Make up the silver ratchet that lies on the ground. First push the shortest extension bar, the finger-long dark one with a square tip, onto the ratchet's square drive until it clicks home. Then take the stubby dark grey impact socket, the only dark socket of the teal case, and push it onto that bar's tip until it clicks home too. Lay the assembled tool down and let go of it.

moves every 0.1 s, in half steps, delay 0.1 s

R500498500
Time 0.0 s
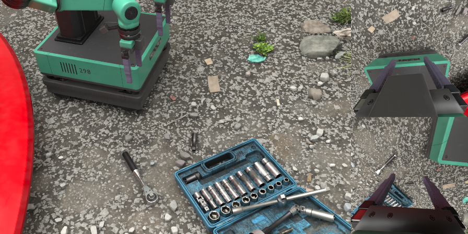C544 R458706513500600500528500596080e390621496 L481704577500600500472500404080e495647650

R506502501504494498500
R514508501513486495493e495516508
R526514503521472488500e490534519
R538522506530458481487e503530510
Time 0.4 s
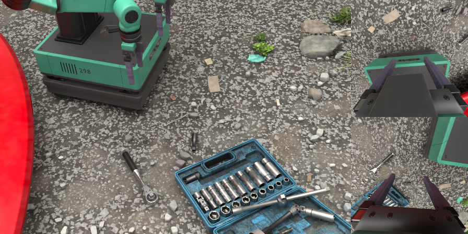C544 R460708513502600507521493598080e390622497 L481704577500600500472500404080e495647650

R546526503533446477500e525510489 L500498502
R553526498527436471493e541498476
R555522490513432469500e551496473
R552518481499434472493e548510483
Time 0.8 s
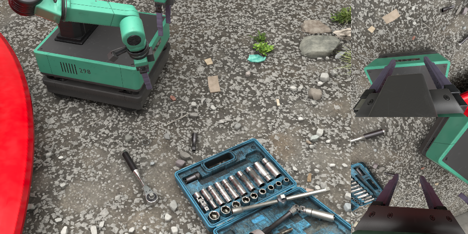C544 R471714513511595531477472593060e395625496 L481704577500600500472500404080e495647650

R553514473486432478500e545532497
R557512470478428484494e550552507
R572512465475422485500e565564515
R588514463479416486495
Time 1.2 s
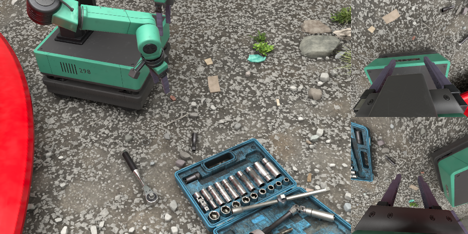C544 R482717507509596527430487570047e405632494 L481704577500600500472500404080e495647650

R596514468487418487500
R594514472495424489500
R577510478499438492500
R558506486501456492500
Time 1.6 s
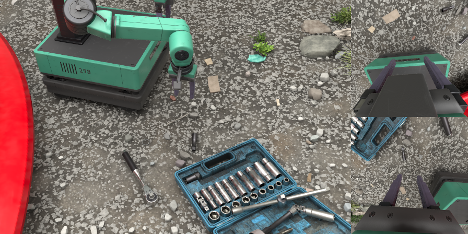C544 R502721501502597525402497521042e427643500 L481704577500600500472500404080e495647650

R533502493501476494500
R512498497498490496497
R502498498498498498497
R500498500498500500497
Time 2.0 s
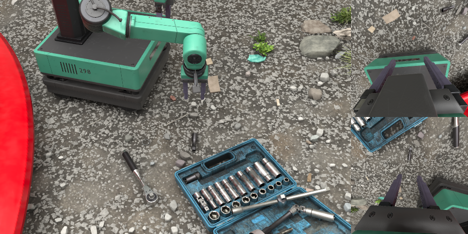C544 R508722500501597526400500504040e438644503 L481704577500600500472500404080e495647650

hold
hold
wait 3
R498496500
hold
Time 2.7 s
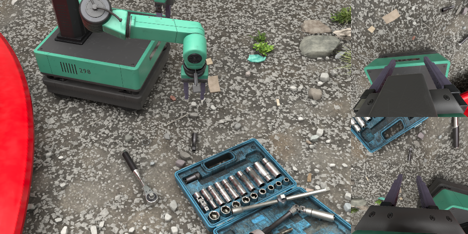C544 R508722500501597525400500504039e438644503 L481704577500600500472500404080e495647650

hold
hold
R500502502 L498502500
R500510502e500512500 L498510500e500512500
R500520500e500524500 L500522502e500524500
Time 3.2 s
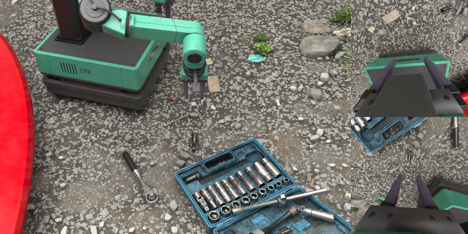C544 R508722500501597525400500505039e437644503 L481704577500600500472500404080e495647650

R500530500e500536500 L500532502e500536502
R500540500e502542502 L500542500e500540500
R500552500e504546504 L500552500e498544500
R500550500e504544502 L500550500e498544502
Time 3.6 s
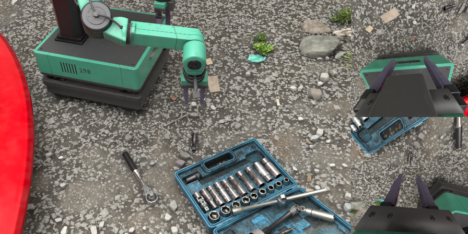C544 R508729500501597525400500505039e438651503 L481711577500600500472500404080e495654650

R500542500e500542500 L500542500e500542502
R500538500e500542500 L500538500e500542500
R500538500e500542500 L500540502e500542500
R500540500e500544500 L500542502e500542502
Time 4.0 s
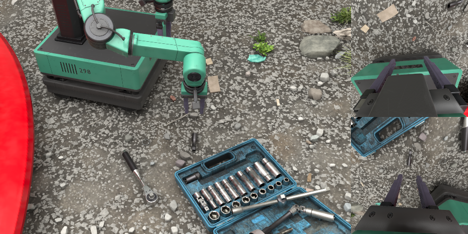C544 R508739500501597525400500504039e438660504 L481721577500600500472500404080e494663650

R500540500e500544500 L500542500e500542500
R500542500e500544502 L500542500e500542500
R500538500e500542500 L500538500e500542500
R500538502e498542500 L500538500e500542500
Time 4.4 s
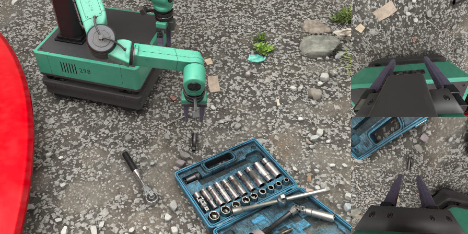C544 R508748500501597525400500504039e438670504 L481731577500600500472500404080e494673650

R500540500e500542500 L500542500e500542500
R498540500e500542500 L500542502e500542500
R500540500e500542500 L500540502e500542502
R500540500e500544500 L500540500e500542500
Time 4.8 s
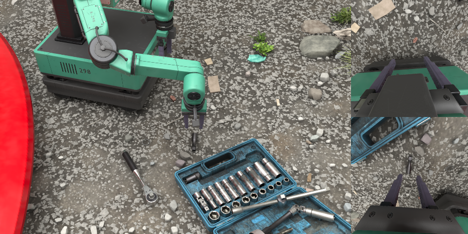C544 R508757500501597525400500504039e438679504 L481740577500600500472500404080e494682650

R500540500e500544500 L500542500e500544500
R500538500e498544500 L500538500e500544500
R500530500e496542498 L500532500e502542500
R500520500e496530498 L500522500e502530500
